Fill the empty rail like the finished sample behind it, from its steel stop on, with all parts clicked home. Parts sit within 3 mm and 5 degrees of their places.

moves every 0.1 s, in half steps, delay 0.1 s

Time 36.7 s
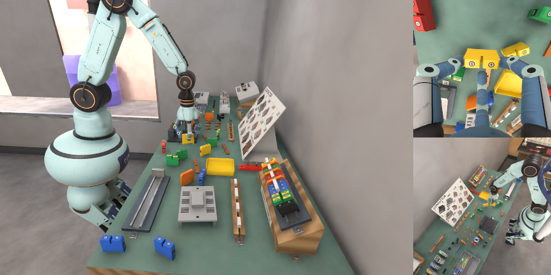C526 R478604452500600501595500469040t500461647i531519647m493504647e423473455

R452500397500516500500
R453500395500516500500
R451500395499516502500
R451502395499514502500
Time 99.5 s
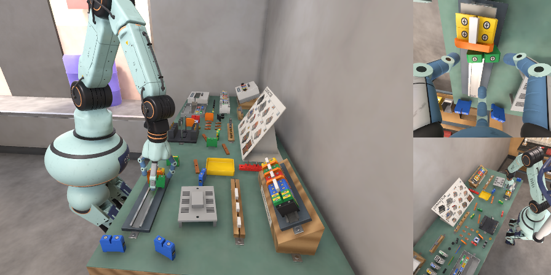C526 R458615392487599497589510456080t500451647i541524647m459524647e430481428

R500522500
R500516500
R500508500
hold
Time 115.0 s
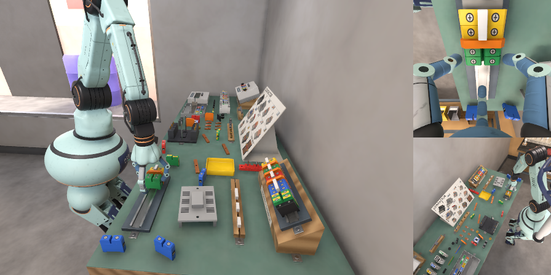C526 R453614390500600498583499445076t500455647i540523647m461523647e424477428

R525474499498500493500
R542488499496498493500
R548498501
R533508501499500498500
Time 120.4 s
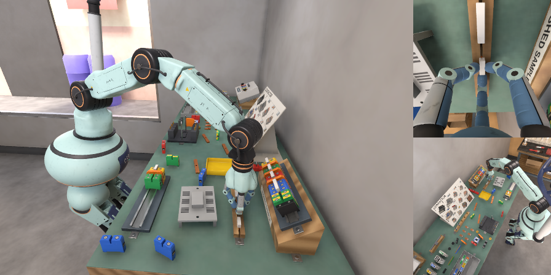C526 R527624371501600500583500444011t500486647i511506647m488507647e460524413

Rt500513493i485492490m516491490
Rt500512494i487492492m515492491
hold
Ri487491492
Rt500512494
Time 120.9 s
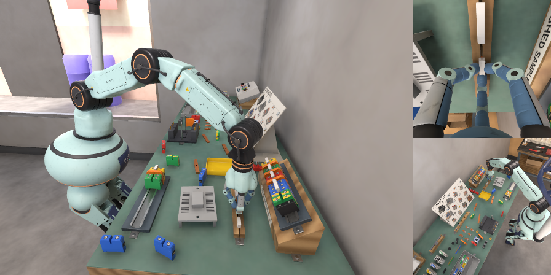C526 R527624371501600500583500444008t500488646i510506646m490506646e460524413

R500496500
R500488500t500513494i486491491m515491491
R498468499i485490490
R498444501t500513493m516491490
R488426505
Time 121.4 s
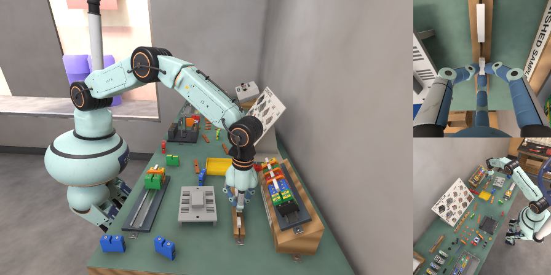C526 R527619371501600500583500444008t500488646i510506646m490506646e459520414

R470426510t500514492i484490489
R447440518i484489489
R422464526t500514492i483488488m517490488
R406486532499500502500t500515491i482488487m519489487
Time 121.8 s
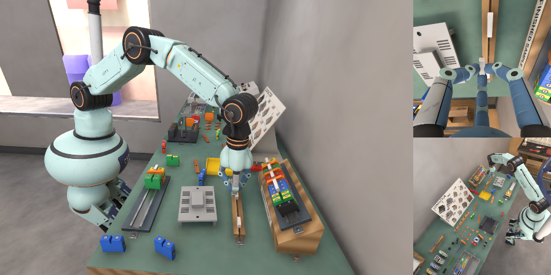C526 R518605374501600500583499444008t500488646i510506646m490506646e450503418

R397496533
R399500534i482488487m518489488
R397502535
R398500536
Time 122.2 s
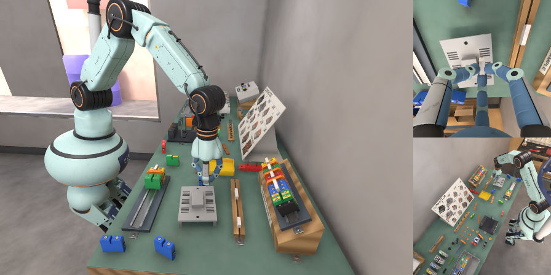C526 R496604381501600500583499444007t500488646i510506646m490506646e438488425

R398500536
R397500535
R397502535
R401502534
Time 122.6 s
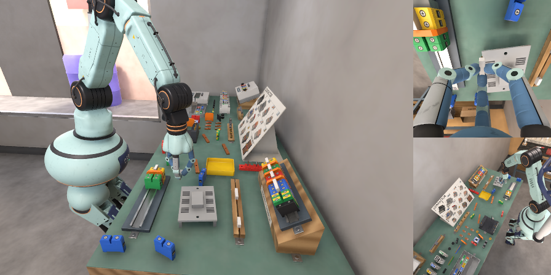C526 R474604389501600500583499444007t500488646i510506646m490506646e427478431

R406500532501502502500
R422502526
R447506518
R473512509
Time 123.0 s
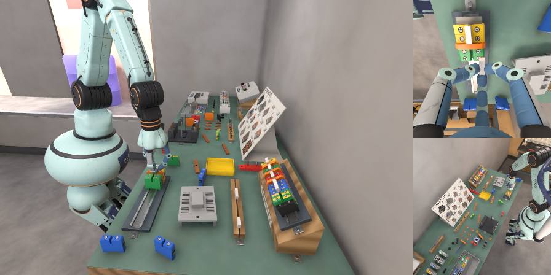C526 R455605395501600500582500443007t500488646i510506646m490506646e419473435

R491516502i483487488
R498514499
hold
hold
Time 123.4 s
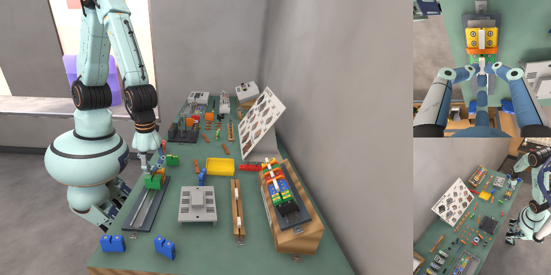C526 R453607396500600500582500443007t500488646i510506646m490506646e420473434

hold
R502506499501500498500
R502512499501498496500
R501516498
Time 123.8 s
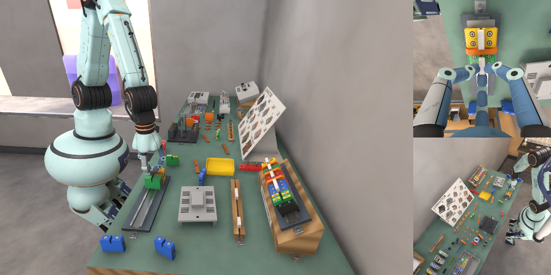C526 R453609396501600501583499444007t500488646i510506646m490506646e420474433

R500518500
R500518500
R500518500
R500512500
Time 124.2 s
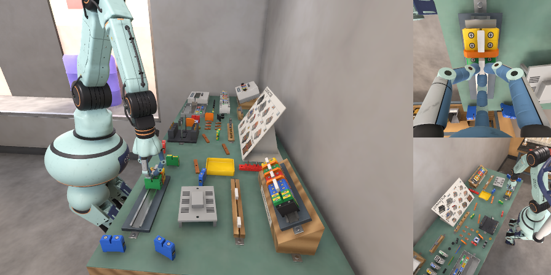C526 R453612396502600501583499444007t500488646i510506646m490506646e423476431

hold
Ri483487487m517490489
hold
Rt500512494i487490491m513492492
Rt500504498i495496498m505497498
Rt500499500i501501500m499501500
Rt500497500i503502500m497502500
Rt500496500i504502500m496502500
Ri503501500
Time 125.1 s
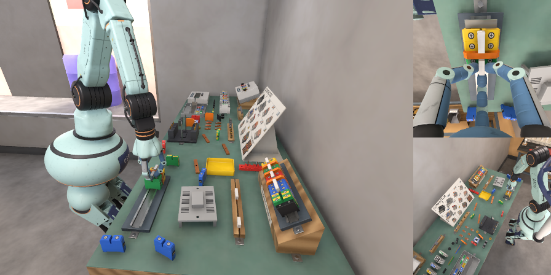C526 R453613396502600501583499444013t500485646i513507646m488507646e423476431

Rm498501500
hold
Rt500497501
R500498500
R500492500
R499484502t500499500
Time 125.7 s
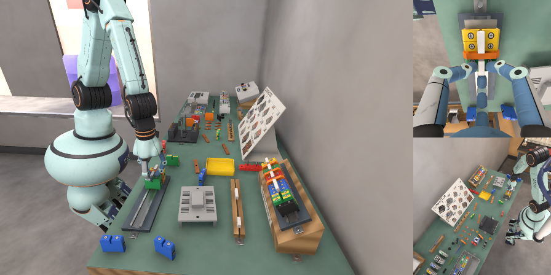C526 R453612396502600501583499444018t500482646i514508646m486508646e422475431

R499478502498500501500i501501500m499501500
R499480504497498503500
R500484506m498501501
Rt500500501
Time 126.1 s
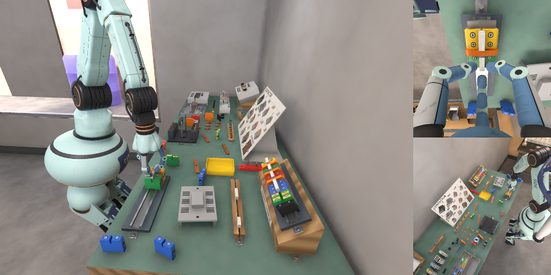C526 R453608397500600499583499445019t500482646i515508646m485508646e420473434

Ri501501501
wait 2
R499498502t500506500i495498500m505498500
R501498504i495497500
R500500506t500506500i495497500m505497500
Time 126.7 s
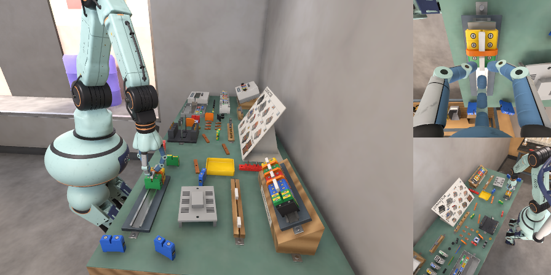C526 R453608397500600499583499445017t500484647i514509647m486508647e420473435

R500502506t500506500i495497500m505497500
R499502504t500506500i495497500m505497500
R499504502t500506500i495497500m505497500
R500504500t500505499i495497499m505497499
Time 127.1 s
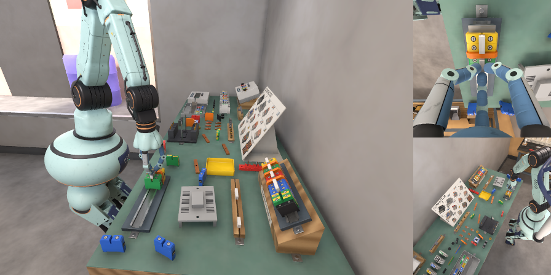C526 R453608398500600499583499445003t500492647i509505647m491505647e420473435

R500506500t500506497i493496496m507496496
R500514500t500505497i494496496m506496496
R500524500m506496497
R500530500t500512494i485491491m514491491
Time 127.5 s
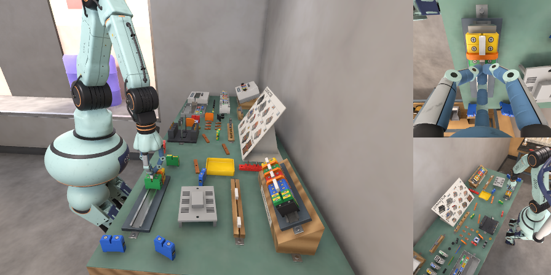C526 R453609398500600499583499445000t500494646i507504646m493504646e421474434

R500538500t500528481i467481470m533481470
Rt500540464i457474444m543475444
Rt500541461i456474439m544474439
Rt500539462i457474440m543474440
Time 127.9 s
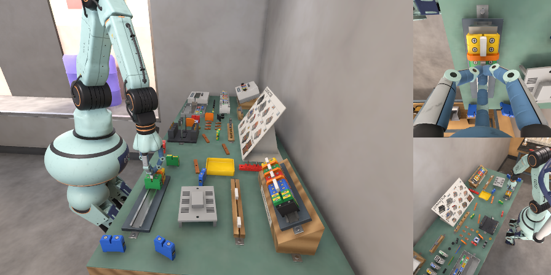C526 R453610398501600499583499445000t500496645i505504645m495504645e421474434

Rt500539463i457474441m543474441
R502530499t500538464i458474443m542474443
R502510499t500522482i469481468m530481468
R504490499t500491499i498498494m501498494
R505478505t500455503i535519503m464519503
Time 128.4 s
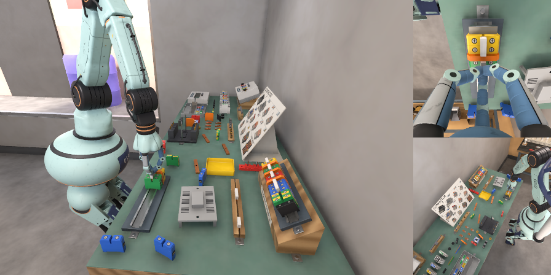C526 R453610398500600500583500445000t500495644i505503645m495503645e420474435

R505468520500500500500i542524502m458524502
R513452549t500460502i539523504
R521438574500502500500
R525440594t500492499
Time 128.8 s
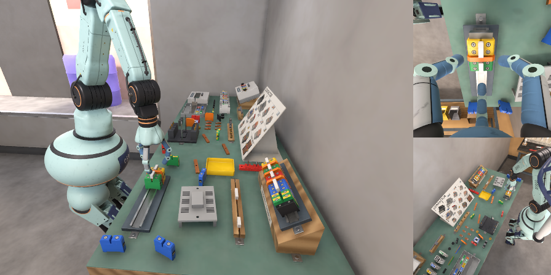C526 R455601405500600500583500445082t500450647i542524647m457524647e413469444

R528454606502502501500m497502500
R530476606502502501500
R531494604502502501500
R530500606502502501500
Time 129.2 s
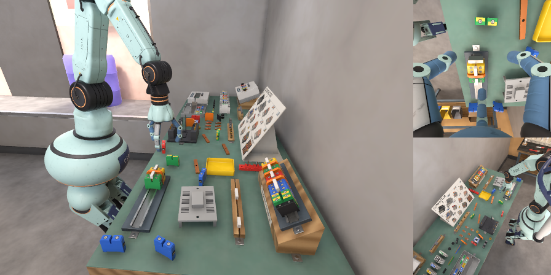C526 R462593428500600499582499443093t500445647i547527647m453527646e406466453

R530500606502502501500
R532500609502502499500
R530502606502502499500
R529502610
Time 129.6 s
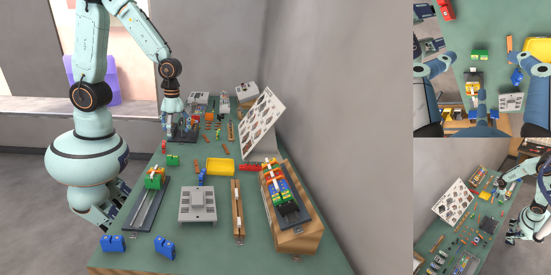C526 R468593450500600499581499442093t500445647i547527647m452527646e408467456

R530500608504502501500
R530500606504504501500
R532502609
R532502609502502499500
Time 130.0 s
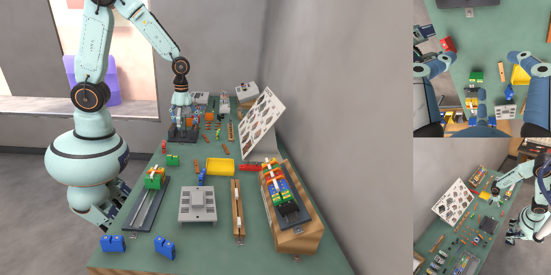C526 R475593474499600499580500440093t500445647i547527647m452527646e415469461

R532502607502502499500
R530500606502502501500
R530500606502502501500
R532500609
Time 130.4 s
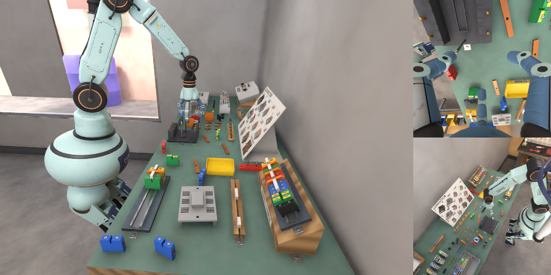C526 R481593497500600499579500439093t500445647i547527647m452527646e423474469

R532502609502502499500
R530502606502504499500
R530500608
R532500609502502501500
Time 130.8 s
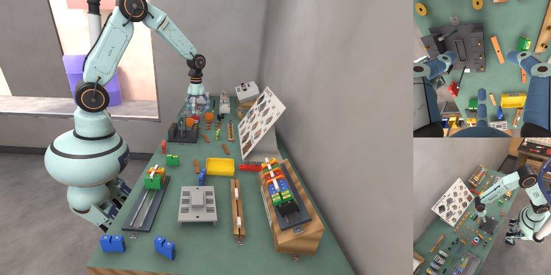C526 R488593520500600499578500438093t500445647i547527647m452527646e430481480

R530502606
R530508606502502501500
R531516604
R530536606501502498500
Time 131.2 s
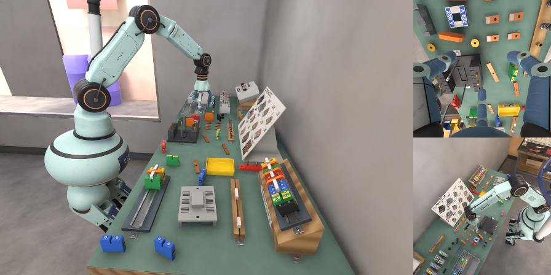C526 R495594543499600500577500436093t500445647i547527647m452527646e438492494

R531554604501502498500
R529562597502502499500
R526560586502502499500
R515542556
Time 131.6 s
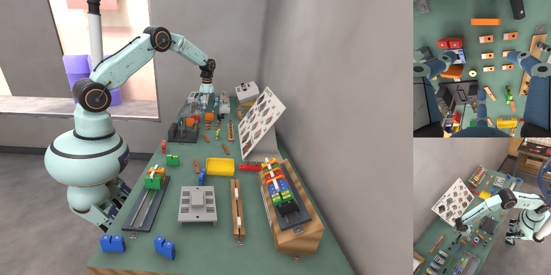C526 R501605565500600499576500435093t500445647i547527647m452527646e445512509

R508524529
R503508511
hold
hold
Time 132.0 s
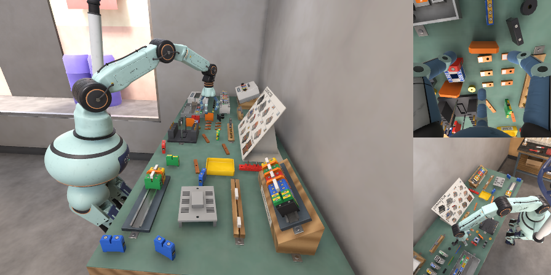C526 R502610571500600500576500435093t500445647i547527647m452527646e446517512

R504516501t500506500i495498500m506497500
R507534504t500512500i490495500m511494500
R507544504t500512500i490494500
R503544503t500512500i490494500m511494500
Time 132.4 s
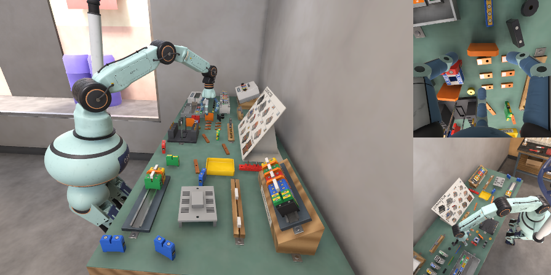C526 R503615572500600500576500435079t500453647i541524647m459523647e447521513

R500534500t500502500i497498500m503499500
R500520500t500507499i491495498m509495498
R500512500t500511497i486491496m513492496
Rt500514497i483490495m516490495
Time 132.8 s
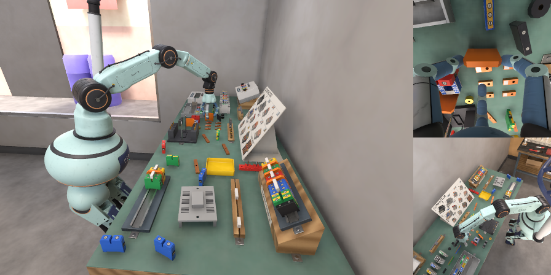C526 R503621572500600500576500435063t500460646i535521646m467519646e448524514

Ri486489496m512493497
Rt500515497i485486495m509495498
Ri487484495
R501500498t500512497i489485496m501500500
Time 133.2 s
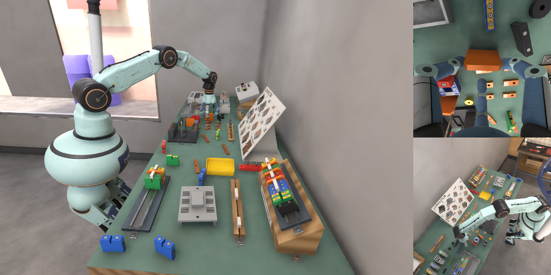C526 R503621572500600500576500435049t500462646i531523646m482510642e448524514

R501492498t500509498i493486498m495503502
R501480496t500507499i496488499m492505503
R496454486500498500500t500505499i498489499m491505503
R490430468t500504499i498491499m492504502
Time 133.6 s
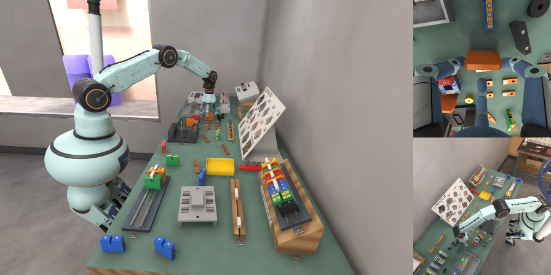C526 R503618571500600500576500435053t500462646i533522647m478513644e447520512

R484416439t500504499i497493499m495503501
R477414412500498500500t500508499i492491498m501500500
R471420396t500513497i486488496m508496498
R470434394499496502500t500515496i483486494m511494496
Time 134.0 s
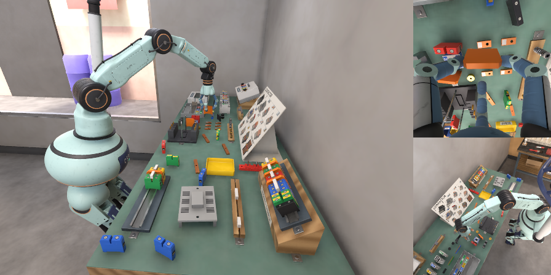C526 R499600557501600501577500437058t500461647i535521647m473515645e441498499

R470460392t500515496i483485494
R470486392499498502500t500513497i488485496m503498499
R471496390499496502500t500509498i493486497m496502502
R470498392t500507498i496488498m493504503
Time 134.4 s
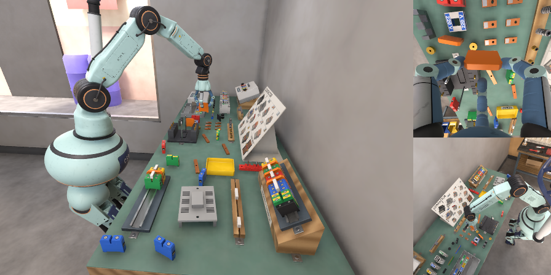C526 R493593533500600502579501438049t500462646i532523646m482510642e433484484

R472500394498498499500t500506499i497490499m492505503
R472502394498498499500t500505499i497492499m493504502
R472502394499496502500t500507499i495492499m497502501
R470500394499496502500t500510498i489489497m503498499
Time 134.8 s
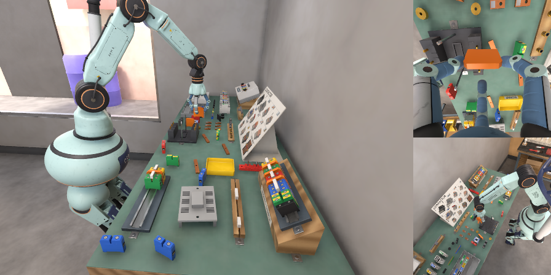C526 R487593510500600502580501440057t500461646i535521647m474515645e426476472

R470500392t500515497i484486495m510494497
R472500394498498499500t500515496i483485494m510494496
R472500394498496499500t500512497i487486495m505497498
R472500394t500509498i492486497m497502501
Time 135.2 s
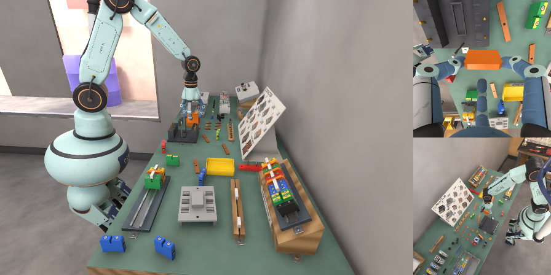C526 R480593487500600502581501442049t500463646i532523647m482510642e418471463

R472500392500498500500t500507499i496488498m493504503
R472500392500496500500t500506499i497490499m492505503
R472500392t500505499i497492499m493504502
R472500392498498501500t500505499i496493499m495503501
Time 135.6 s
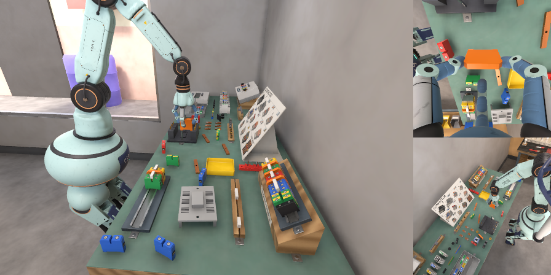C526 R474593464501600503583501444055t500462647i534522647m476514645e411468457

R472500392498496501500t500504499i496494499m496502501
R472500394
R472500394498498499500t500507499i493492498m501499500
R472500392498498499500t500510498i489489497m506496498
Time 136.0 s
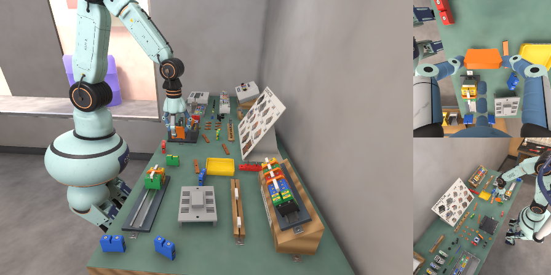C526 R467593440500600503584502446059t500461647i535522647m472516646e408467453

R475500391498496501500t500513496i485486495m510494496
R473500390498496501500t500511497i487487496m507496498
R473500390t500509498i491489497m501500500
R473500390498498499500t500506499i494489498m495503502
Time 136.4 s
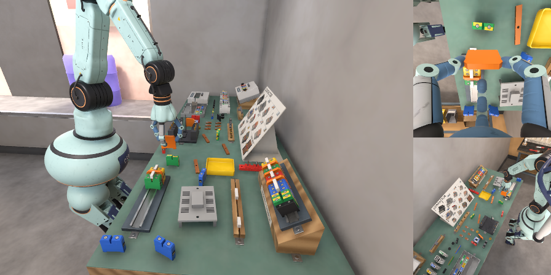C526 R461593417500600504585501448051t500462646i533522647m480511643e410468447

R474500393500496500500t500505499i496490498m494504502
R474504393t500505499i497492499m494503502
R477516404498498501500t500504499i497493499m495503501
R482530424498498501500i496494499
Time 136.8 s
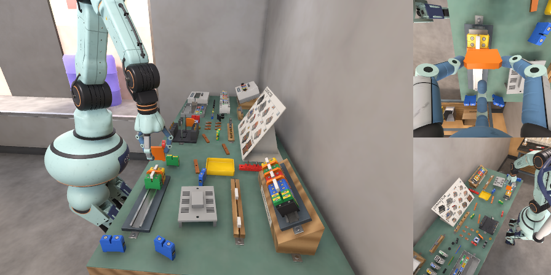C526 R455593394501600504586502449057t500461647i535521647m474515645e414470438

R490550454t500508498i492491497m502499499
R497564481t500512497i487488496m508496497
R502568494t500516496i482485494m513493496
R501562498m511494496
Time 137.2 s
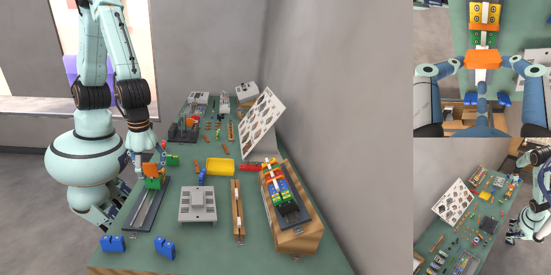C526 R453605386500600504587502450055t500462647i534522647m476514644e421476428

R500542500t500513497i487485495m504497499
R500522500t500510498i493485497m496502502
R500508500t500507498i496487498m492504503
Rt500506499i497489499m492505503
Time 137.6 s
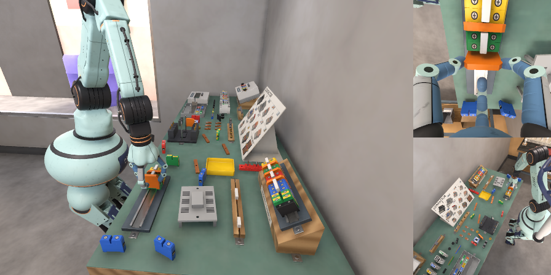C526 R453613386500600504587502450050t500462647i532523647m481511643e424478425

Rt500505499i497491499m493504502
Rt500505499i497493499m495503501
R500500500t500504499i497494499m495503501
R499506502498506499500t500505499i496494498m498501500
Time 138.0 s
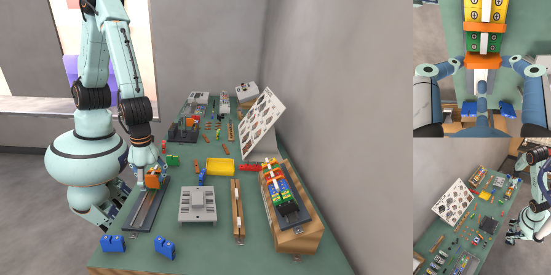C526 R453613386500600504587502450058t500461647i535521647m473515645e424478425

R498510506498512499500t500508498i491491497m503498499
R498512506t500513497i486488495m509495497
R500512506t500516496i482485494m513493496
R500512506496500501500t500516496
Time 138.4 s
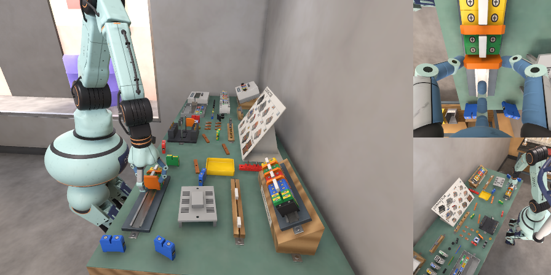C526 R452615387501600503584501446054t500462647i533522646m477514644e425479424

R500510506494500500500t500512497i488485496m503498499
R501506504494500500500t500509498i493486498m496502502
Rt500507499i497487499m492504503
Rt500506499i498490499m491505503
